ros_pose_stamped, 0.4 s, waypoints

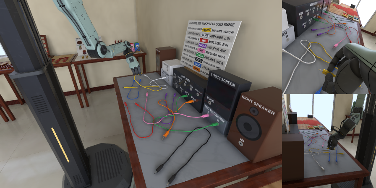R 508 232 879, 30 2 -95, -18 -98 -8, 0, tips 23 44 128, 26 68 130, 8 54 74, -14 52 66. Base. Camera 135 -816 1310, 29 82 -49, 93 -37 -6
pose: {position: {x: 0.5084, y: 0.2324, z: 0.8792}, orientation: {x: -0.984, y: 0.095, z: -0.149, w: 0.025}}
gripper: {position: 0.0000}
thumb: {thumb_x: 0.0226, thumb_y: 0.0441, thumb_z: 0.1278}
index: {index_x: 0.0255, index_y: 0.0681, index_z: 0.1298}
middle: {middle_x: 0.0082, middle_y: 0.0543, middle_z: 0.0745}
ring: {ring_x: -0.0135, ring_y: 0.0522, ring_z: 0.0660}
base: {forward: 0.0000, left: 0.0000, turn_left: 0.000}

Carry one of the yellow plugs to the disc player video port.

pose: {position: {x: 0.5086, y: 0.2326, z: 0.8793}, orientation: {x: -0.984, y: 0.094, z: -0.149, w: 0.025}}
thumb: {thumb_x: 0.0229, thumb_y: 0.0498, thumb_z: 0.1253}
index: {index_x: 0.0266, index_y: 0.0602, index_z: 0.1256}
middle: {middle_x: 0.0081, middle_y: 0.0547, middle_z: 0.0753}
ring: {ring_x: -0.0135, ring_y: 0.0523, ring_z: 0.0671}
base: {forward: 0.0326, left: 0.0000, turn_left: 0.000}
